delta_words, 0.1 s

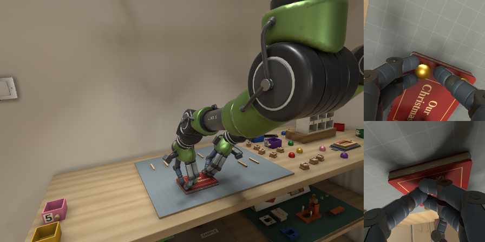R 70 374 705, -60 79 -16, 19 -5 -98, 0, tips 0 -5 144, 12 3 143, -12 4 146. L -11 374 634, 0 100 0, -63 0 77, 17, tips 0 19 146, 12 -14 147, -12 -14 147. Base. Camera 415, -2 24 97, 100 7 0

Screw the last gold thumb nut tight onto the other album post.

R right 2 down 5 tipaway 0t500502500i500502502m500499499 L left 3 away 1 ccw 22 open 12t500504500i500493500m500491499 B500500500
